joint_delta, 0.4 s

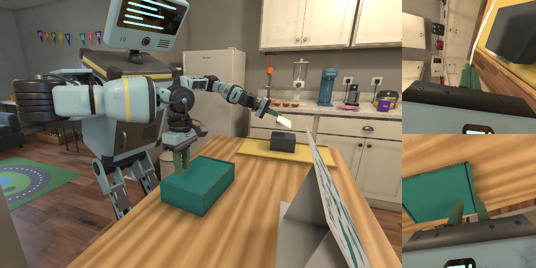R joints 117 38 -95 100 94 -87 55, 501 -174 988, 0 1 -100, 12 -99 -1, 28. L joints 121 91 -115 108 13 -33 -7, 550 578 1020, 89 26 -37, -35 -11 -93, 0. Torso joints 448. Base. Camera 892 -590 1274, -58 76 -30, 80 60 -1

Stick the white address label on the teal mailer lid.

R501501500503500500501500 L483540521552533577419500 B500500500
